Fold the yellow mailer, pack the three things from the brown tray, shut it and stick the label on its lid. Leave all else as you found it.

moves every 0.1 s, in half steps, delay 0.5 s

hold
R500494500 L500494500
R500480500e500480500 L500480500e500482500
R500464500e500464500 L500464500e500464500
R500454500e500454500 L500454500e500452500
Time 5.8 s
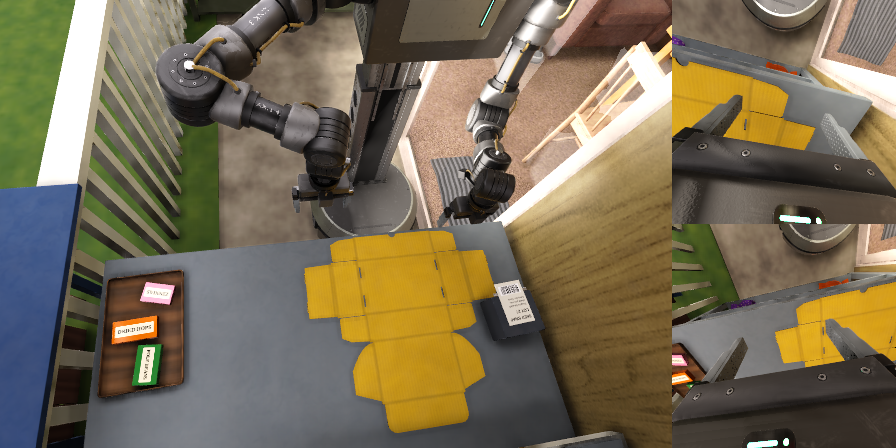C566 R507704351500600500599500514110e451617361 L609735357500600500599500514110e629704429

R500460502e500460500 L500460502e500456502
R500474502e500474500 L500474500e500472502
L500492500
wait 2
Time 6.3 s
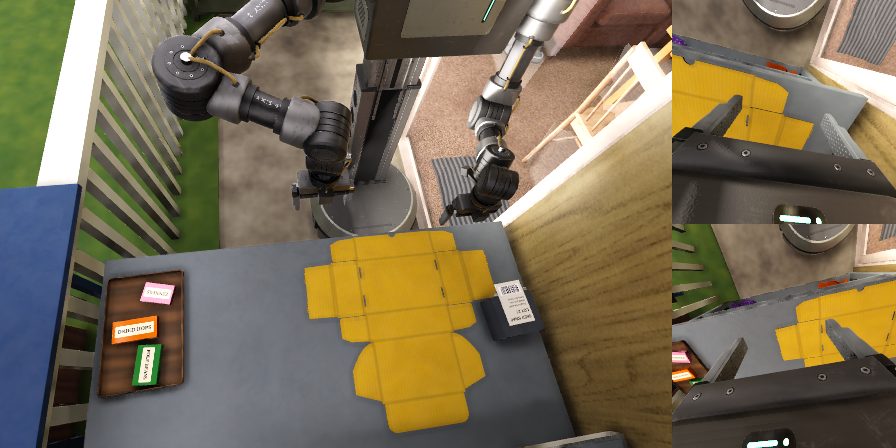C566 R506697351500600500599500514110e451611361 L609729357500600500599500514110e629698428

hold
hold
hold
B500500496
B500500490
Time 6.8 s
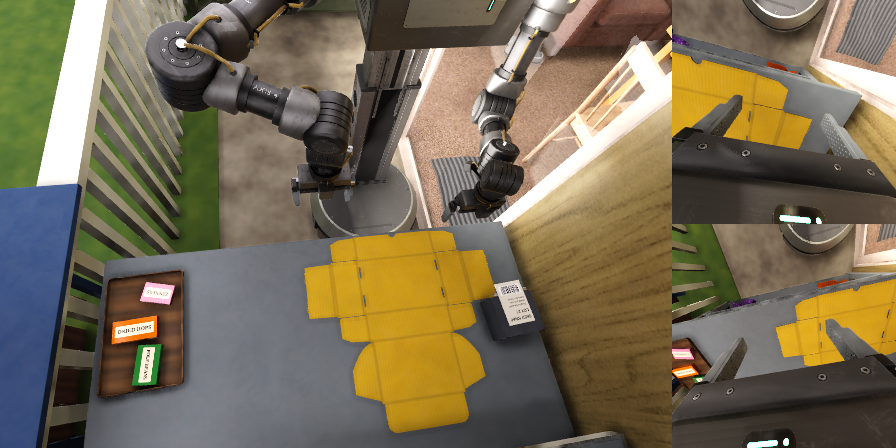C566 R506694351500600500599500514110e451608362 L609726357500600500599500514110e629695429

B500500481
B500500474
L498498500 B500500466
R498500502 B500500460
B500500452
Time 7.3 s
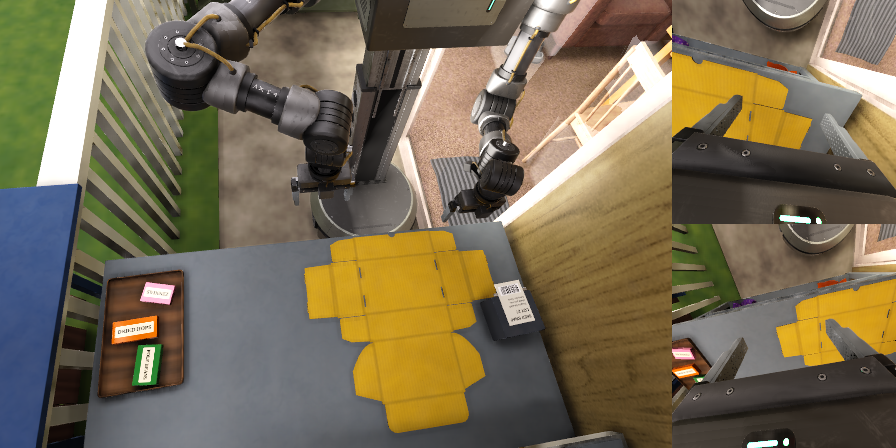C566 R505694352500600500599500513110e449608363 L608726357500600500599500513110e628695428

B500500447
R498500500 L498500500 B500500441
B500500436
R498500502 B500500431
B500500426
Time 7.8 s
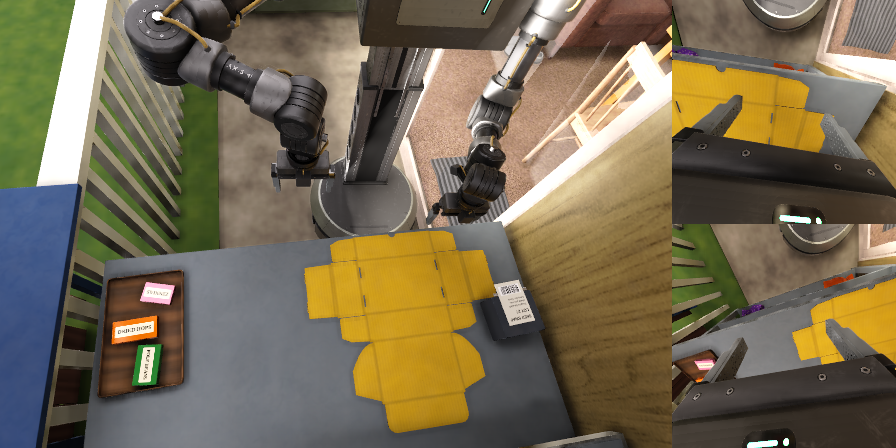C566 R491694361500600500600500500110e437608379 L594726353500600500600500500110e623695421

B500500422
B500500419
B500500417
B500500415
B500500413
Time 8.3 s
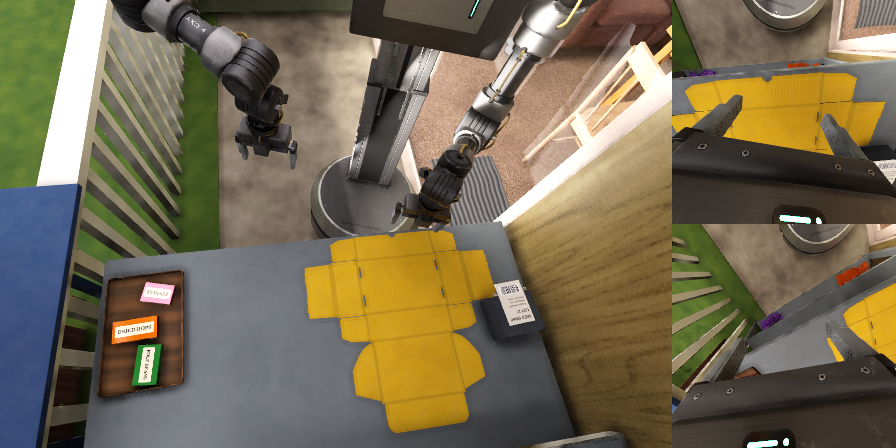C566 R469694383500600500597500476110e421608413 L566726350500600500597500477110e611695409

B500500413
L500498502 B500500414
B500500415
B500500415
B500500417
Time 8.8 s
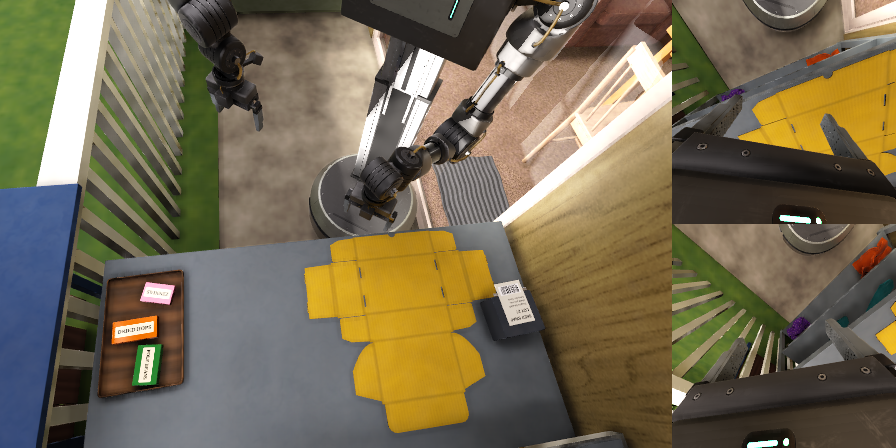C566 R449694417500600500586500448110e412608461 L531726356500600500586500448110e592695399

B500500420
B500500424
B500500429
B500500433
B500500439
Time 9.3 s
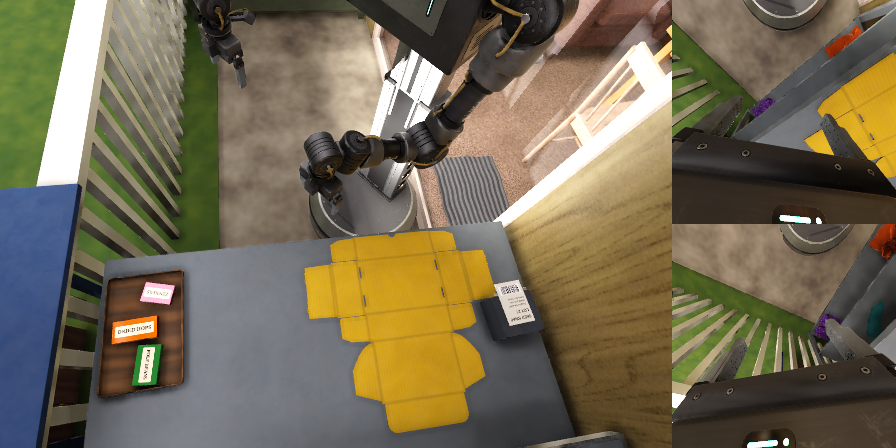C566 R440694456500600500566500425110e418608509 L500726373500600500566500425110e571695395

B500500445
L502500498 B500500451
B500500456
R500500498 B500500464
B500500472
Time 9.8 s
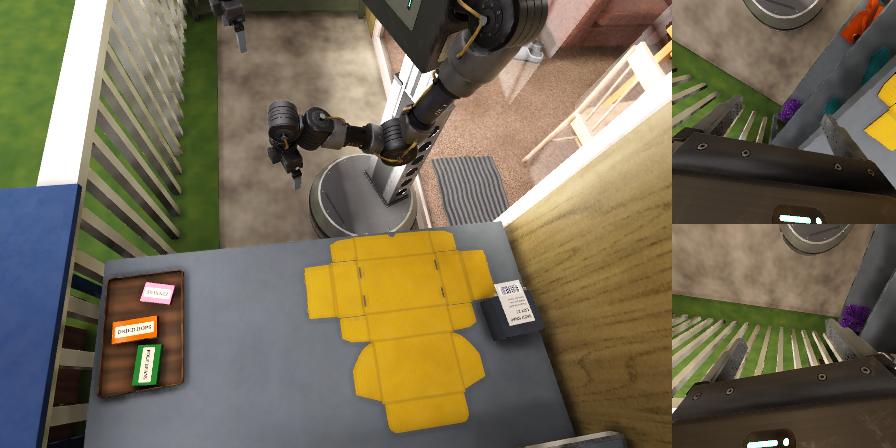C566 R442694489500600500544500410110e435608546 L479726394500600500544500410110e553695397

B500500479
B500500487
R500498496 L502500496 B500500494
B505500498
B514500500
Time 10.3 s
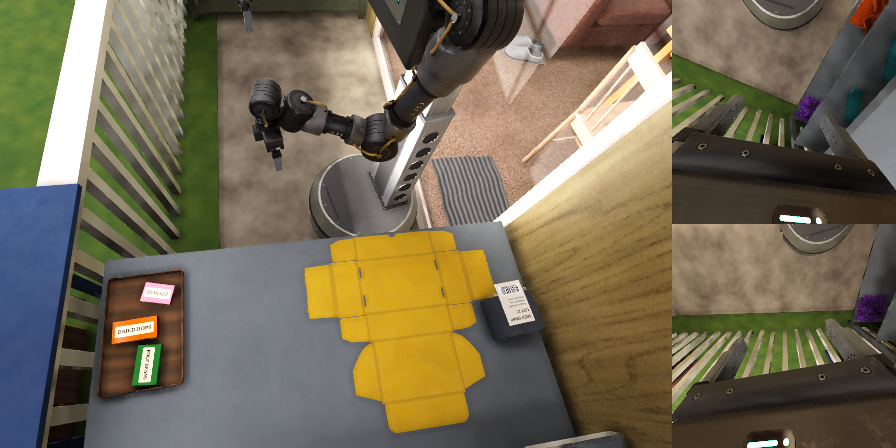C566 R447694508500600500530500405110e448608564 L470726407500600500530500405110e544695400

B526500500
L492504499 B537500500
B547500500
B555500500
B562500500
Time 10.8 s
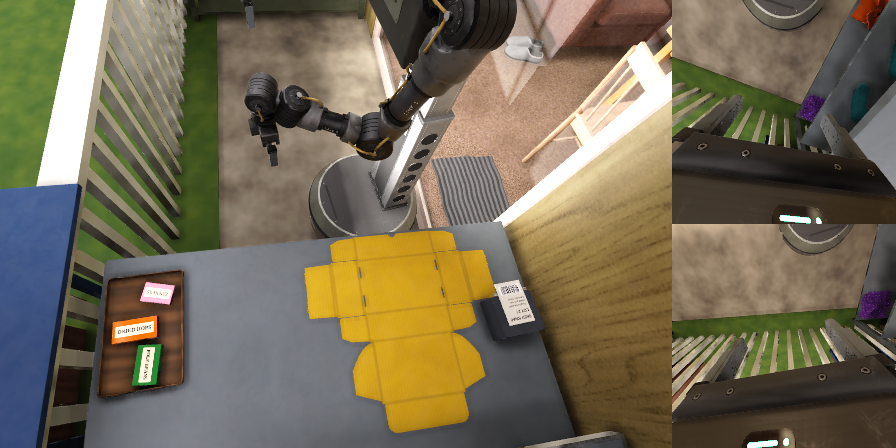C566 R447694510500600500528500404110e448608567 L467726409500600500528500404110e540695399

B566500500
B569500500
B569500500
B569500499
B566500499
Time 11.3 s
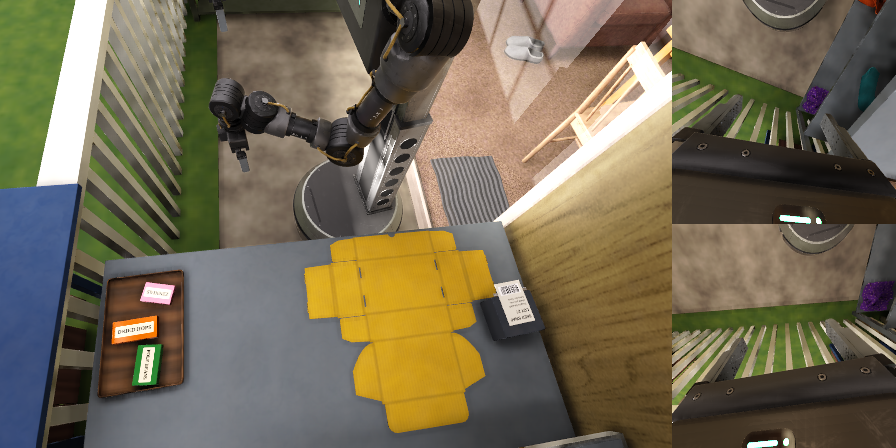C566 R422694503500600500528500404110e424608560 L442726402500600500528500404110e516695392

B559500499
B552500500
B545500500
B535500500
B524500500
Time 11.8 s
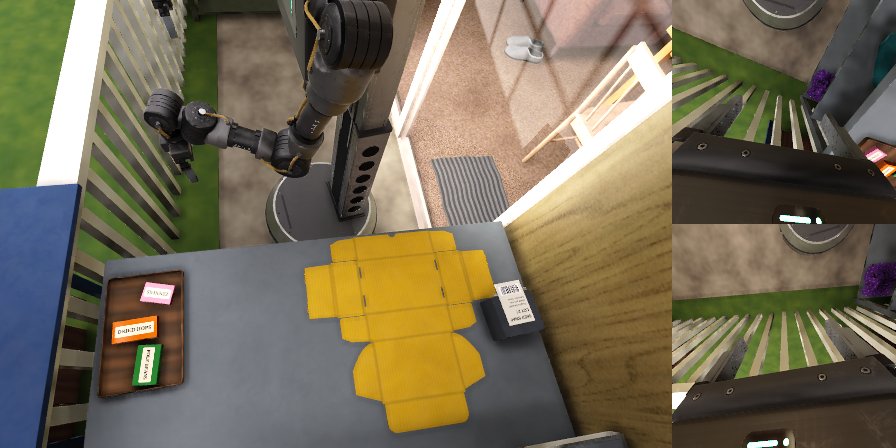C566 R387694493500600500528500404110e390608550 L407726392500600500528500404110e481695383

B512500500
B503500502
B500500507
B500500515
B500500524
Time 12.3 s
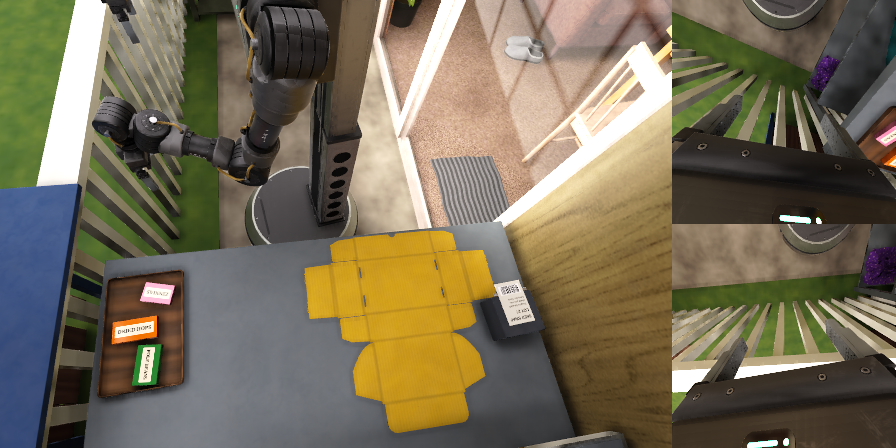C566 R366694487500600500528500404110e370608544 L386726386500600500528500404110e460695377

B500500531
R497502494 L500502496 B500500538
B500500544
B500500551
R502498500 B500500557
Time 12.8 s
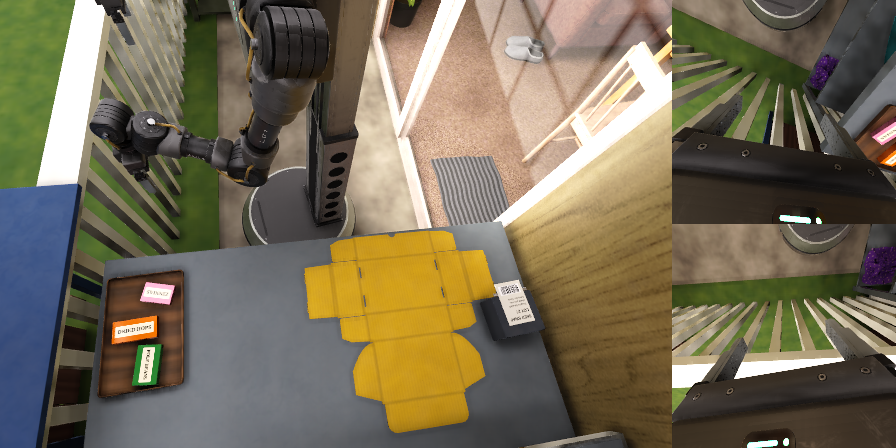C566 R365694482500600500531500405110e365608539 L389726383500600500531500405110e462695375

L500500498 B500500563
B500500569
R500500498 B500500574
B500500577
B500500579
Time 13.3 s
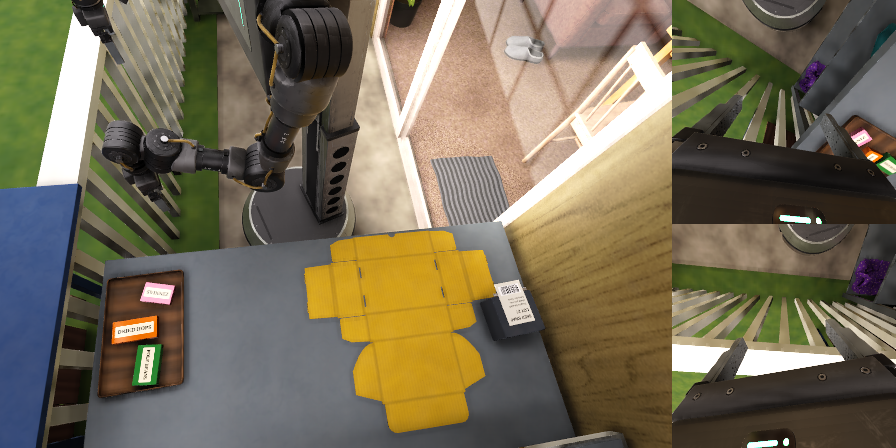C566 R359694461500600500547500412110e350608517 L400726367500600500547500412110e474695372

L502500500 B500500582
B500500585
B500500587
B500500587
B500500587
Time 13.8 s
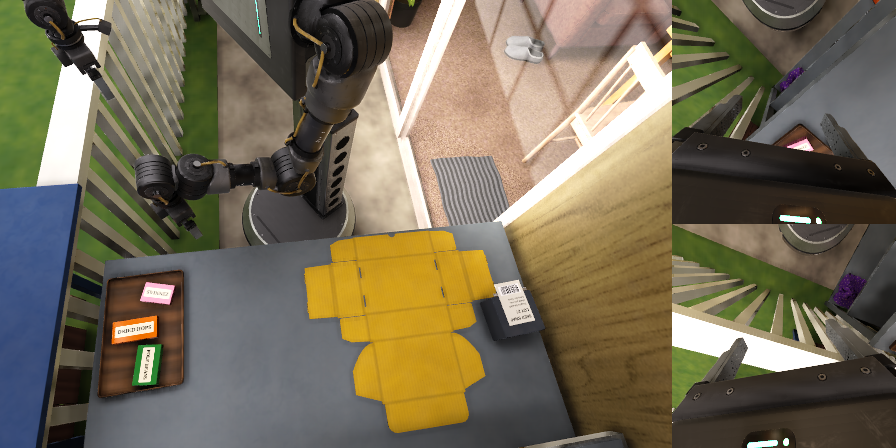C566 R358694426500600500569500427110e335608478 L423726346500600500569500427110e492695371

R502498500 B500500586
B500500586
B500500584
B500500580
B500500576
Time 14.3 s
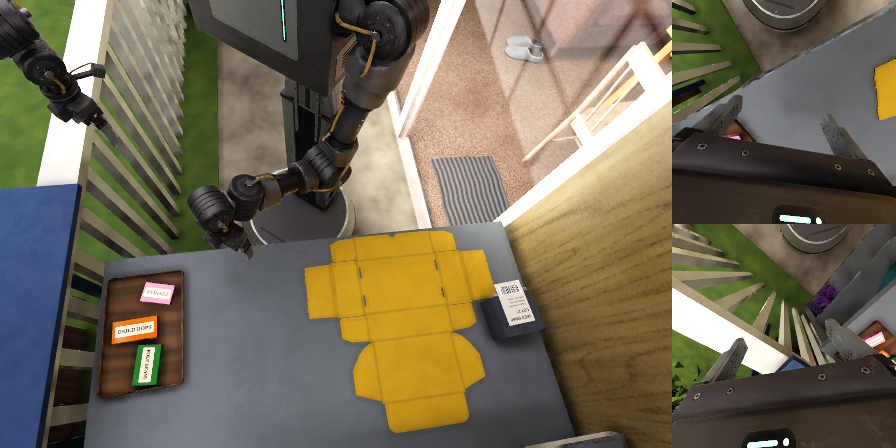C566 R369694387500600500588500452110e331608429 L455726330500600500588500452110e514695376

B500500573
B500500569
B500500562
B500500557
R498500502 B500500552
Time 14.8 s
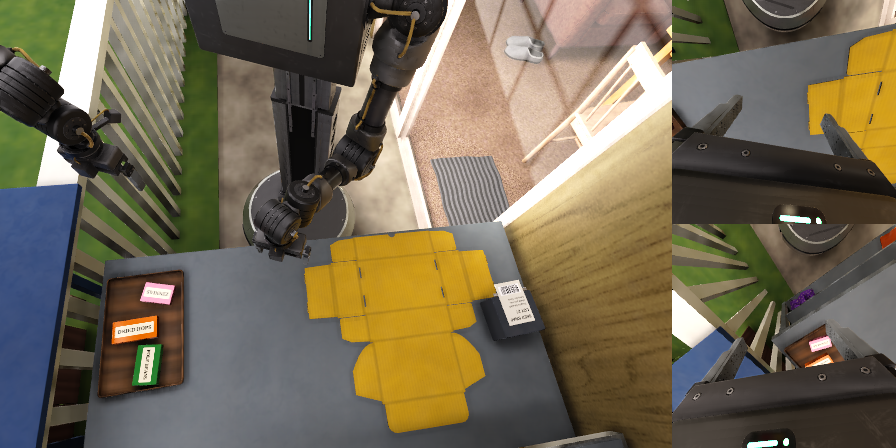C566 R390694354500600500598500480110e341608383 L489726326500600500598500480110e531695387

B500500544
B500500538
L498498500 B500500530
B500500523
B500500515
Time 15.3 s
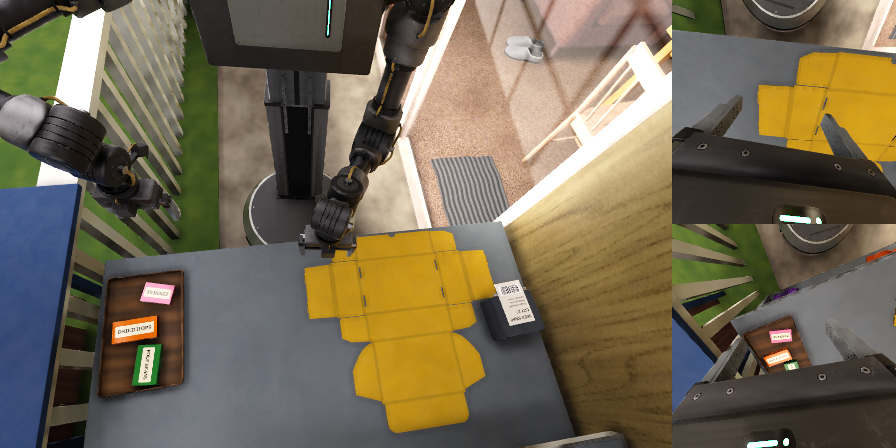C566 R412694335500600500600500503110e358608352 L514726329500600500600500503110e542695398

R496500502 L498500500 B500500507
hold
hold
R500500500
L500500500
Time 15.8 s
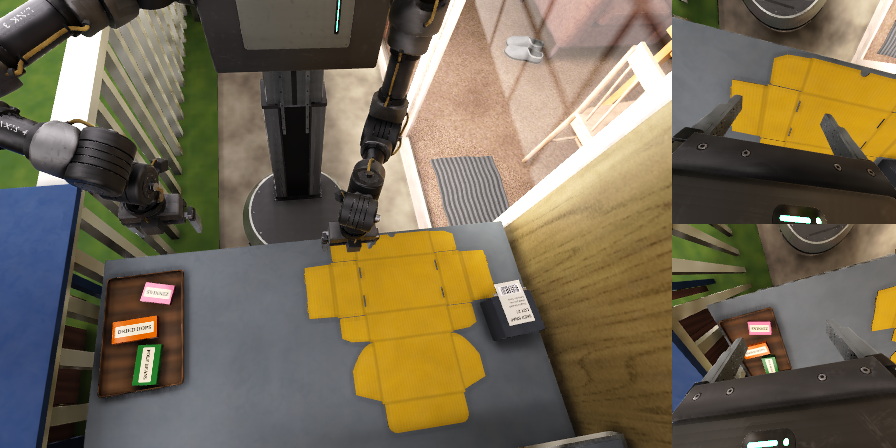C566 R423694328500600500599500513110e367608339 L526726333500600500599500513110e546695404

hold
hold
hold
hold
R502500500
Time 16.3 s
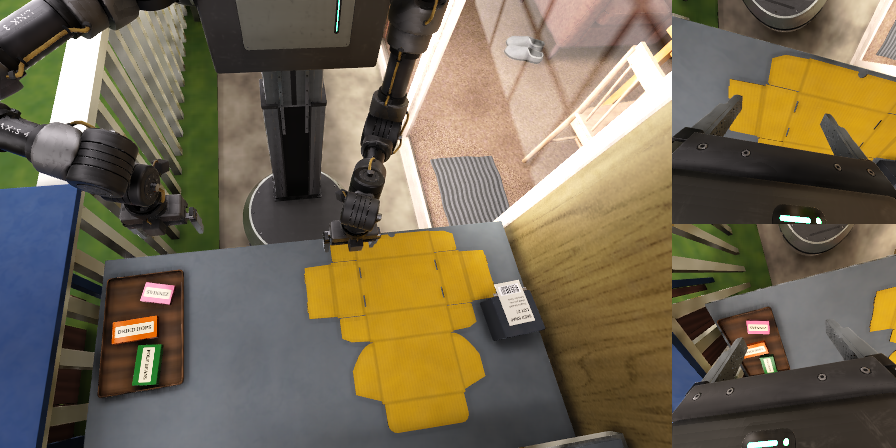C566 R423694328500600500599500513110e367608339 L526726333500600500599500513110e546695404

R512504499500496496500
R526508497499490492500
R540514498499484488500
R556520496496478482500
R572524494494472479500
R588524492491468475500
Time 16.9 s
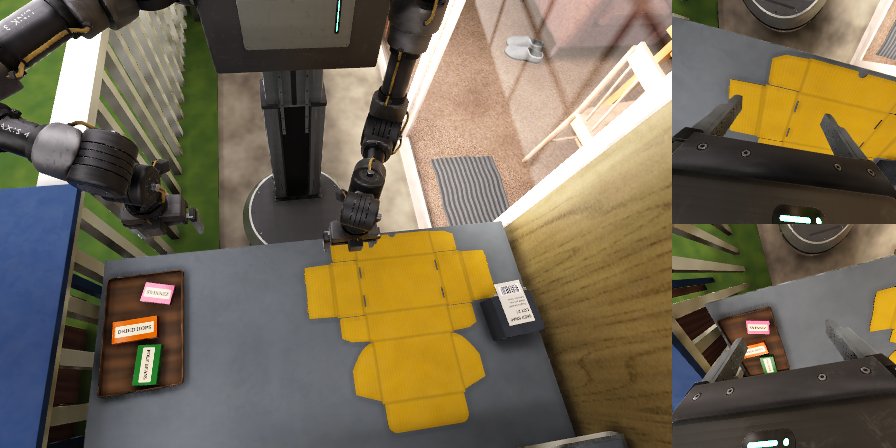C566 R424694328501600500599499514110e367608339 L526726333500600500599500513110e546695404

R602526491489462469500
R614524490486460465500
R620522489480460464500
R627516486474462461500
R629512484469462459500
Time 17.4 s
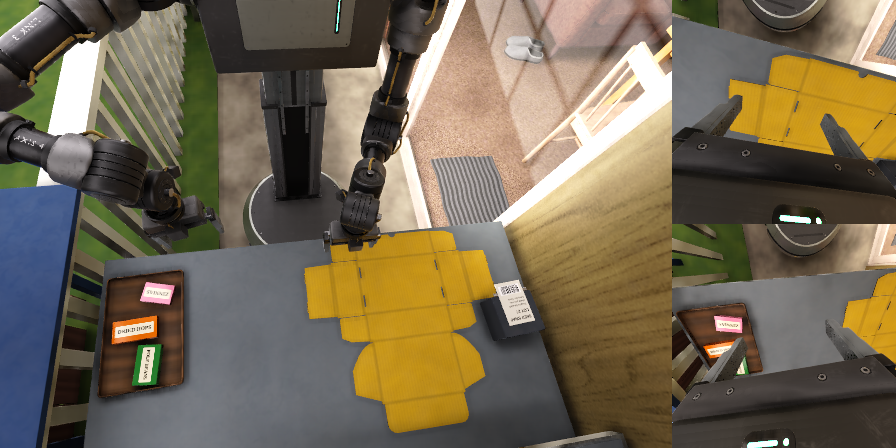C566 R439700327516599498593485534110e371615337 L526726333500600500599500513110e546695404

R628506478464466462500
R624502472458470462500e528582515
R615498469454476465500e527588523
R599496463452484469500e526590531
R586494458449492473500e528588535
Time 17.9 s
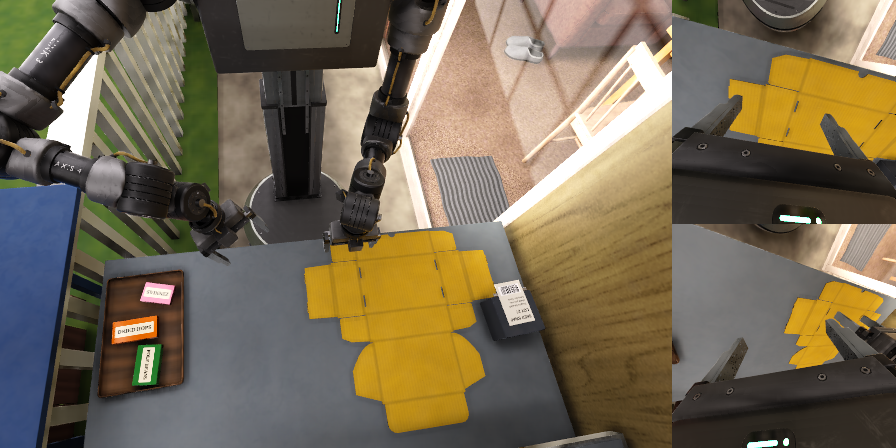C566 R469705324548588492568469567110e377629336 L526726333500600500599500513110e546695404

R569496454447500480500e529588541
R553500450450510487500e532590549
R532506444455522493500e535592559
R512514444462534498500e540596568
R487526451474544505500e543596578
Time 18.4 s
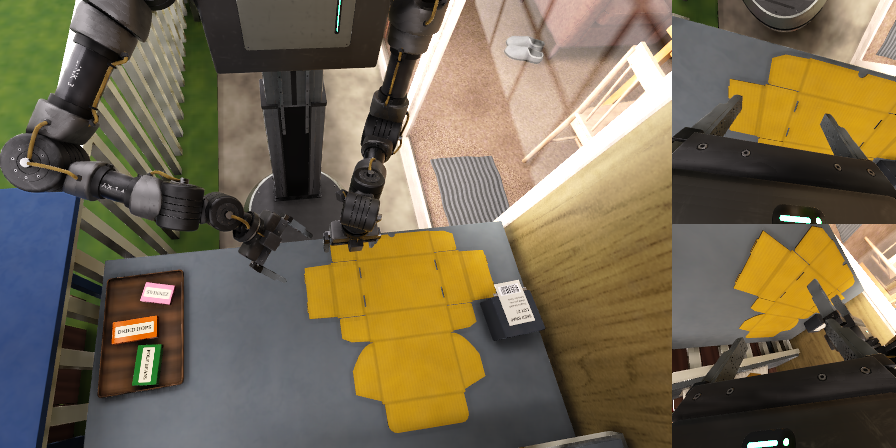C566 R497705315572564474546484588110e384650342 L526726333500600500599500513110e546695404

R462538464491554507500e546592586
R444550482509560507500e548584589
R434562505523562506500e548572589
R430572526535560504500e548562587
R432574544540556502500e545552582
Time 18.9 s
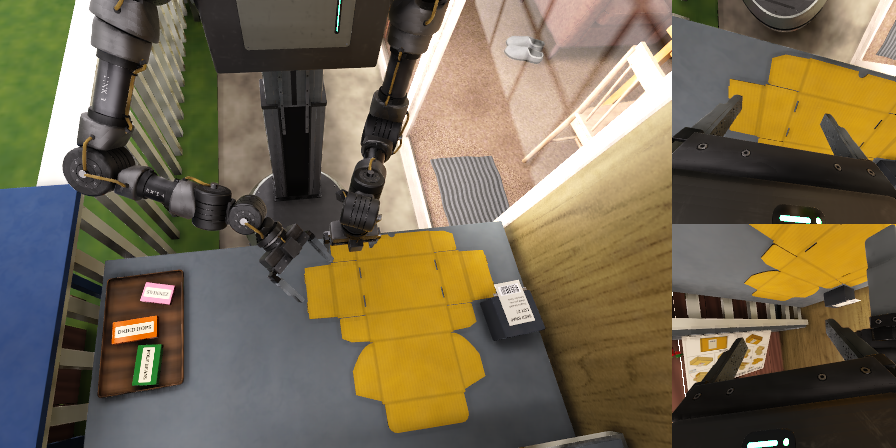C566 R504707302565547440562512577110e394672356 L526726333500600500599500513110e546695404

R438572557540550498500e540542574
R450564562538542498500e535532563
R460554559534536498500e530522551
R471542549528526497500e522516538
R480530536520518498500e515510527
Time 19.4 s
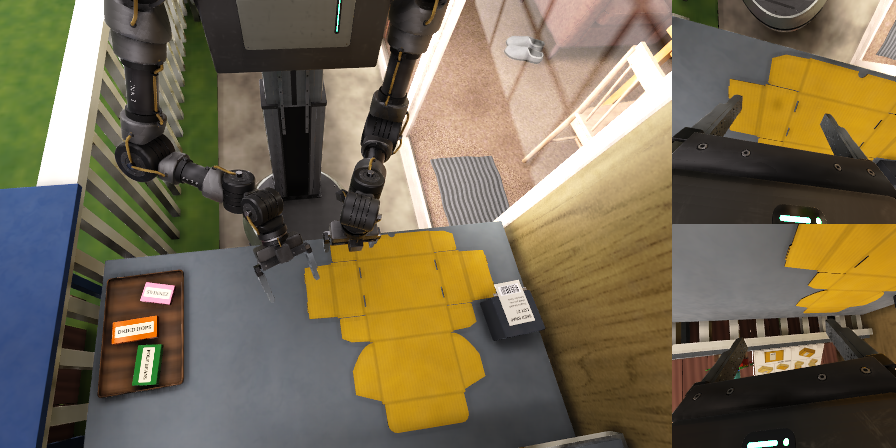C566 R488723304529564428591504540110e404689377 L526726333500600500599500513110e546695404

R488516521512510499500
R497504506
R500502502
hold
hold
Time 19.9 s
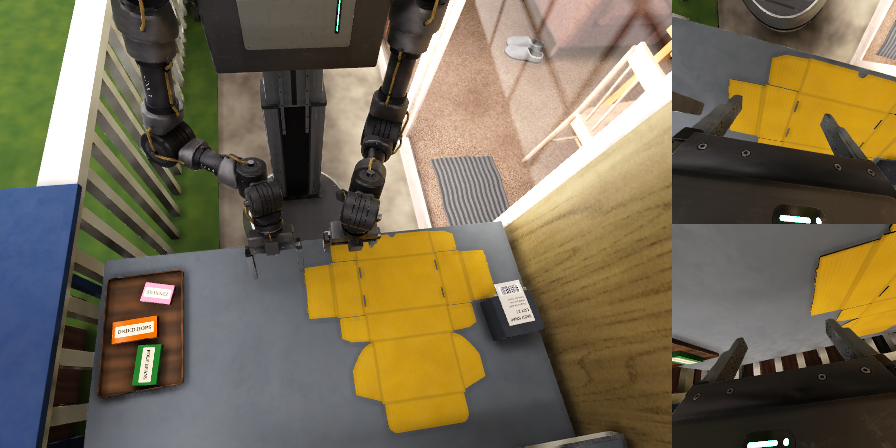C566 R479735317513581442599495514110e410695390 L526726333500600500599500513110e546695404

R523512504499500508460 L532524497485500488460
R545526507498500514460 L563548491469502475460
R561532505498500516460 L583560489460504468460
R563534505500500514460 L585560487459506472460
R559532508501500506460 L583560489457506491460
R555534508501500494460 L582560491455506513460
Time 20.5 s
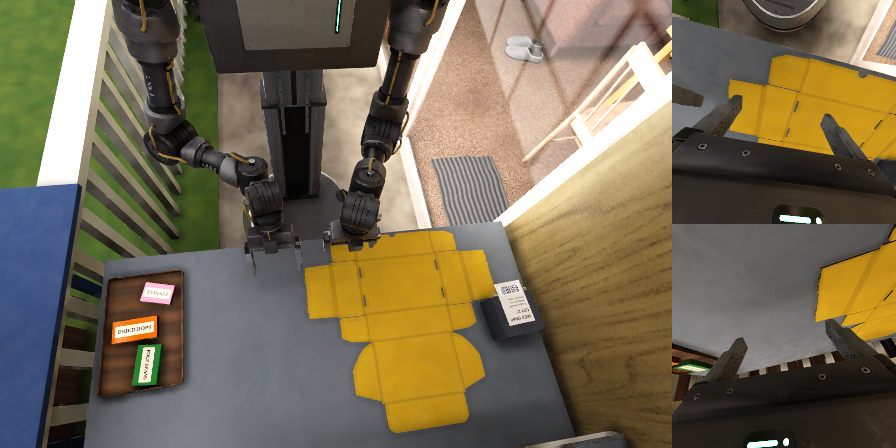C566 R479736318511582444599495512110e412695389 L526726333500600499599500513110e549695405

R553530508501500488460 L576552492454506525460
R549528511500500486460 L570546494459504527460
R535518506501500490470 L548530495472502517467
R516510502 L526516495485500508500
L506504495
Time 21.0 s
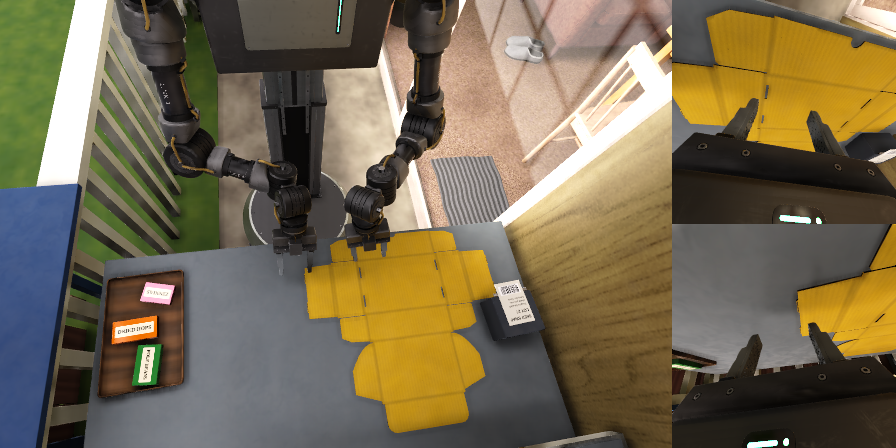C566 R493744320503582443599505512051e428694384 L546741330518592465598486513054e583693415

hold
R498500500
hold
hold
hold
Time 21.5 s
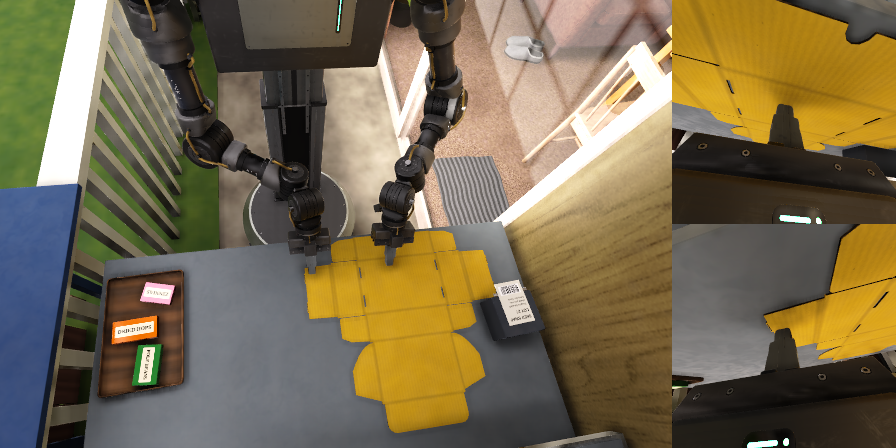C566 R502749321509582443599497512000e434696390 L558749328504582443599504512000e593691427

R500514498500500504500 L500514500500500498500
R498526500499500506500 L498528500501500494500
R500528500 L500530500
R498520500500500504500 L498520498500500496500
R486510498 L486510498
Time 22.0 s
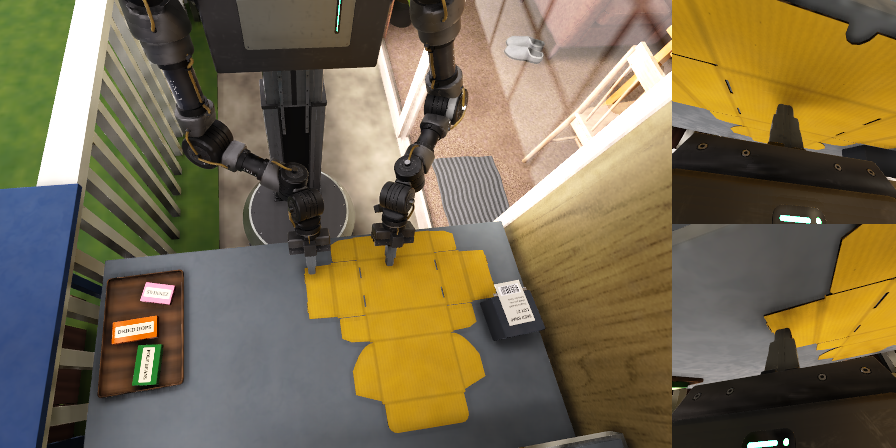C566 R502750321510582443599497512000e434696390 L558749328504582443599504512000e592691427

R465510496 L467510496
R445510492 L445510492
R430510490 L430510490
R420510487e433504509 L420510487e458512464
R414510487 L414510485
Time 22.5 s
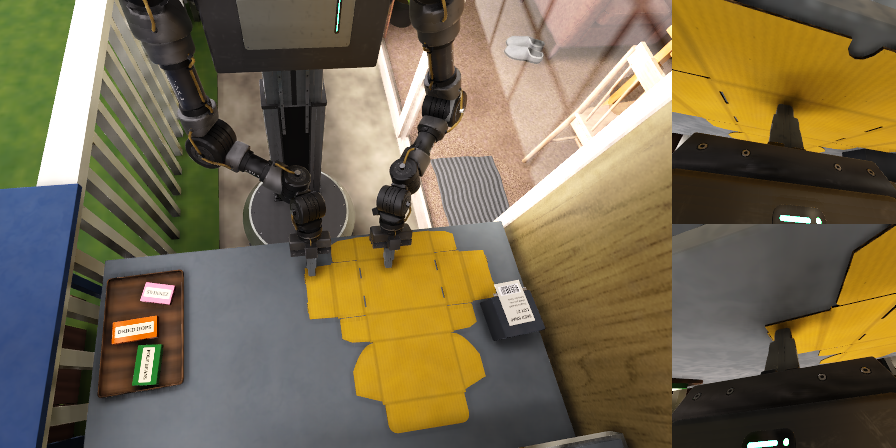C566 R502754321507582443599500512000e436695390 L558754328507581442599500513000e591691425

R412510484500502502500 L414510483502504502500
R411510482502504502500 L413510477502506500500
R407510480502508502500 L412510467502508500500
R411508478500508500500 L410510468502508500500
R413504477500508500500 L414510467502508502500
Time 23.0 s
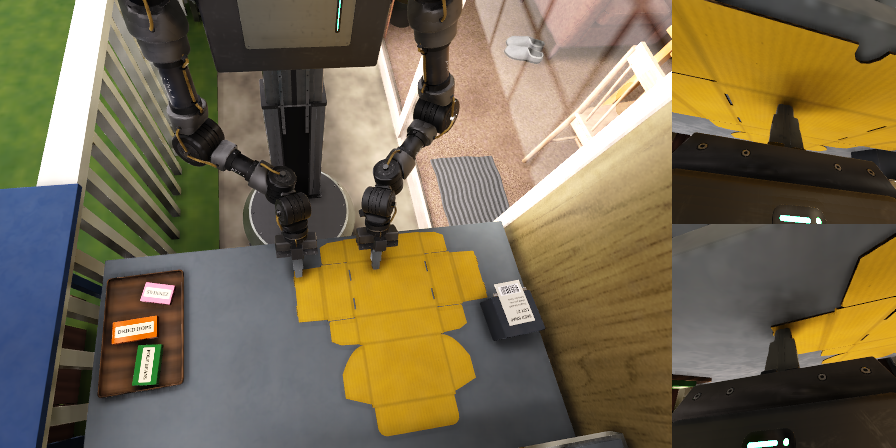C566 R488754320507582443599500512000e422697392 L545754326508581442599500513000e582694418

R419504479500506502500 L419510473
R425502480500506502500e455492509 L427510474500504500500
R432502483 L431510477500504500500
R442502486 L442510484
R455502491500502500500 L453510489e468494479
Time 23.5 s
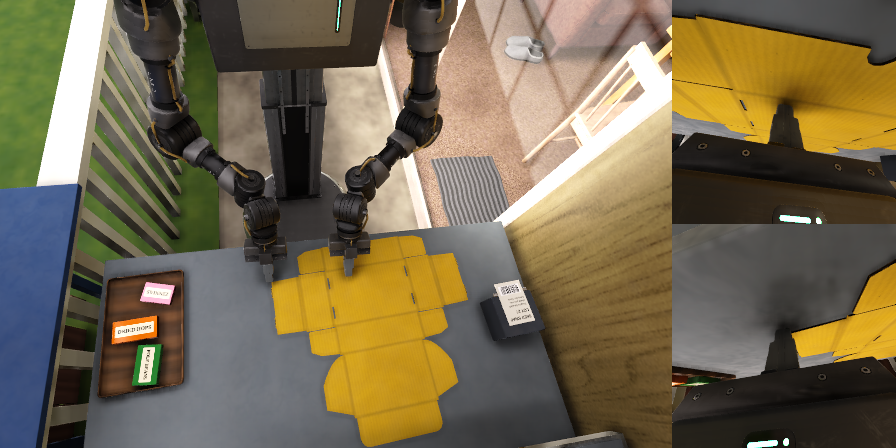C566 R468754316505582443600500508000e408696397 L524754320505582442600500508000e568695408

R475502493 L471510495500502500500e483496488
R489502495
hold
hold
R502486498502500498500 L523480510502500500500
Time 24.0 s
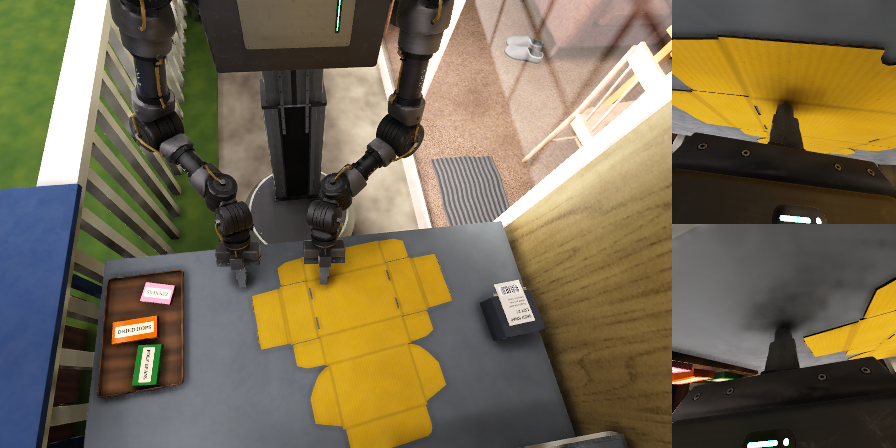C566 R451754312503582443600500505000e399695400 L508754315503582442600500506000e556694401

R504470498503500494500 L555456522504496498500
R514462498503496490500 L594458532503492494500
R528468503503492488500 L613482542503490492500
R539480504502490486500 L626496549503488492500
R543490503501488488500 L626498549501488494500e597486542
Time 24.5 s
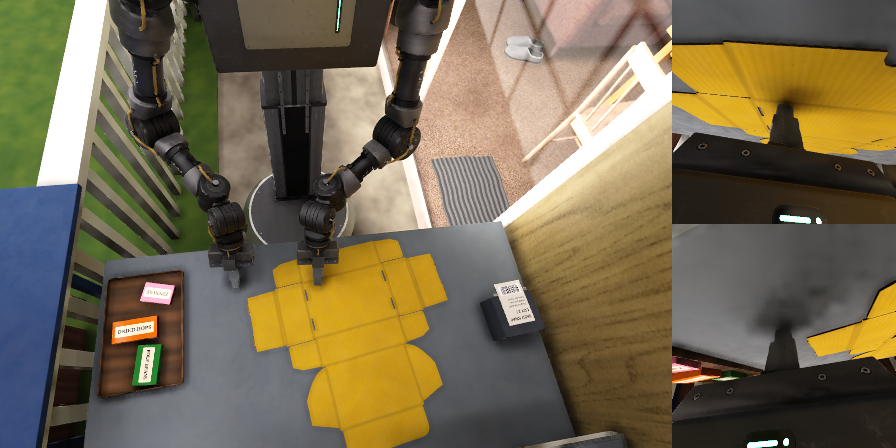C566 R449754312502582442600500505000e398695401 L506754315503581442600500505000e557694400

R543498503499488494500 L624500547500488498500
R544500501498488500500 L624502545498490504500
R547500503499486506500 L624500547495488511500
R545498503497486508500 L624498547494488515500e567480615
R545498503497486508500 L620498545496490515500
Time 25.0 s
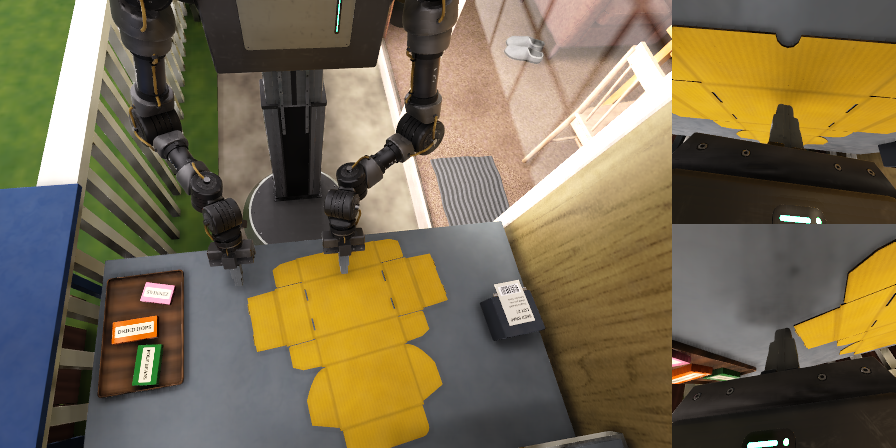C566 R455747312513582445599490510000e401696404 L531747324512583445599494512000e580693408

R538500502497488506500 L611500540497492510500
R526500501 L571502526499494506500
R512500501500496500500 L536500512
L508500503
hold
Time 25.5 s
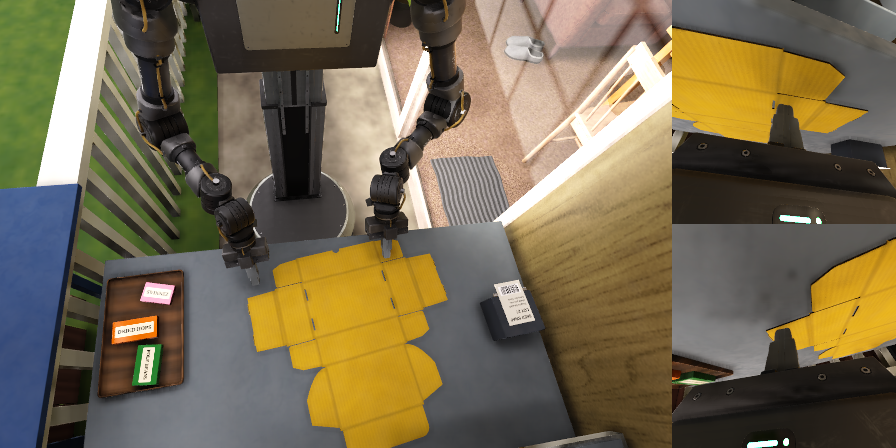C566 R466747313518582445597493521000e404696399 L562747336512582444597501522000e598688434

R500500500
hold
hold
R504522502499500506500 L496520500501500494500
R506540503497502510500 L492540499503500490500
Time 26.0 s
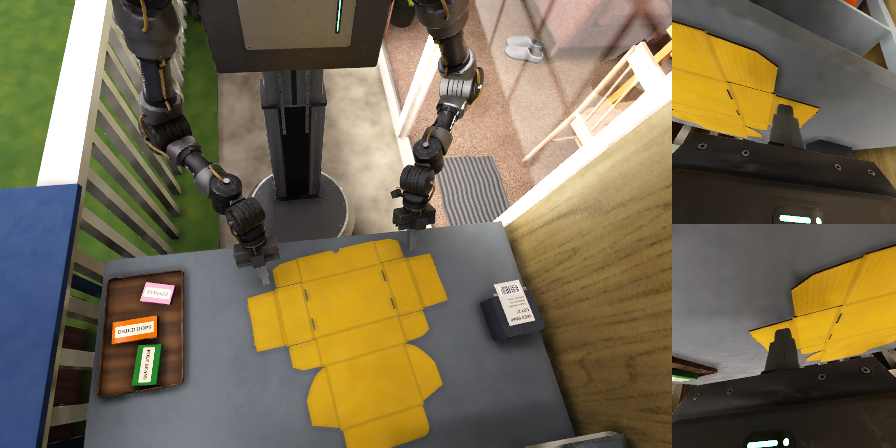C566 R470747313519582446596495526000e406696398 L575747341510582443597505525000e603685440

R506544503 L490542499
R502530502498500504500 L496530496
R502514502 L498514500500500498500
R500504502
hold
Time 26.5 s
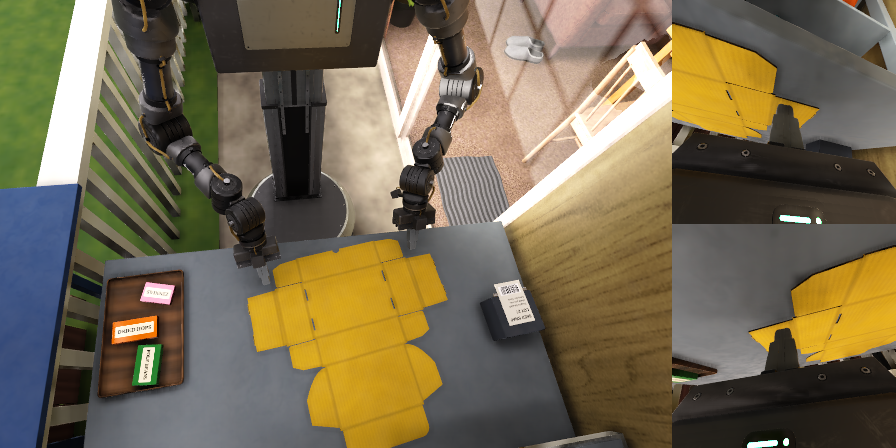C566 R471749313517582445596498526000e407696396 L575750341512582444597503525000e601686439

hold
R510502503 L490502497
R519502506 L481502496
L481502496
R510500501 L489500495500500502500
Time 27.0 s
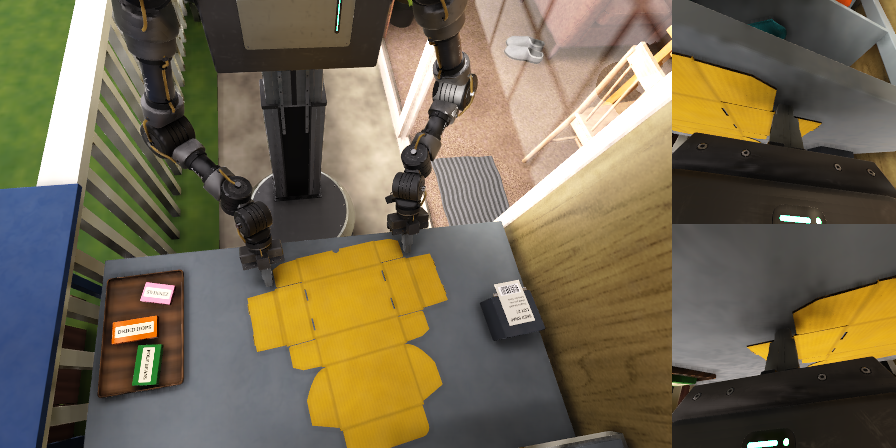C566 R472754314514582444597501526000e408696396 L574754341515582444597500526000e599687438

R506490499e495498494 L492490497
R508476499 L492476497
R510462503501500494500 L488464497498500504500
R517456506503500490500 L483456496497502508500e511494505
R523454508503498490500 L477452494497502512500e509496505
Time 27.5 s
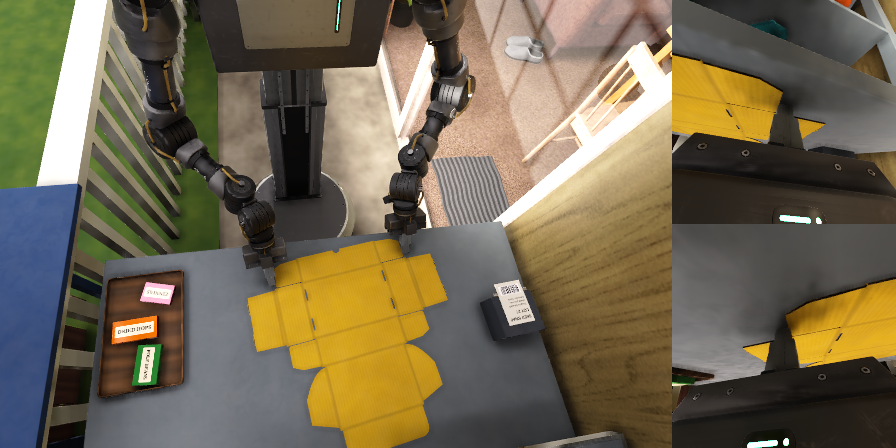C566 R474754314514582444597501526000e409696395 L572754341515582445597499526000e598688437

R525456507503498488500 L477454492495502513500
R498474498504498485500 L504474500496500515500
R465500490504500481500 L535500508494500519500
R459542490506500479500 L542544512494500523500
R478574498506500477500 L521574510494500523500
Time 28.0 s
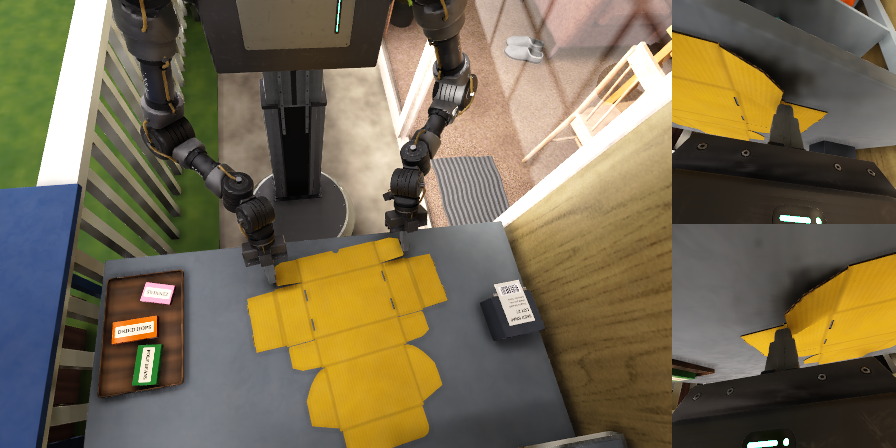C566 R476746315517582445597497525000e408696395 L570746340512582444597503526000e600687438

R504564504506500479500 L496562500496500521500
R519530504504500481500 L479530494496500517500
R523498504502500486500 L475498493495500513500
R521482506503500490500 L475482497497500510500
R521468506503500492500 L479468494497500510500
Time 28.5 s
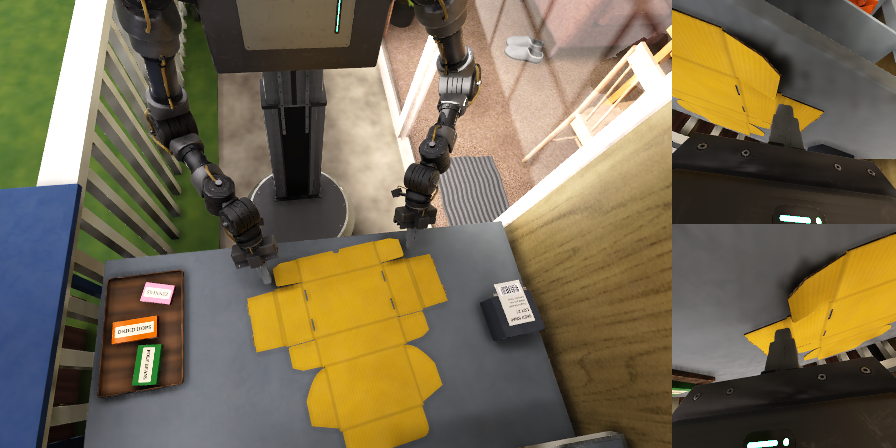C566 R472750314530581449595481525000e410698404 L574750341499580440595520525000e602685443

R527460507503498492500 L475460493497502510500
R535458508501498494500 L467456492
R539460510 L463458490
R541464510 L460462486
R542468512 L457468489
